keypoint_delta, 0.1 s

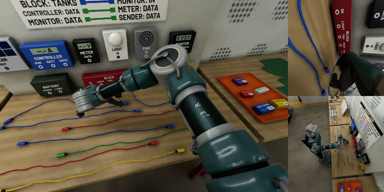R -112 472 444, 69 70 20, -24 -5 97, 15, tips 17 26 106, 17 68 107, 6 43 74, -10 40 66, -21 39 60. Base. Head -12 45. Camera 518, 0 71 71, 100 0 0

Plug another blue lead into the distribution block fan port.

R508509505516483497511487505t500500500i500500500m500500500r500500499l500500500 B500500500
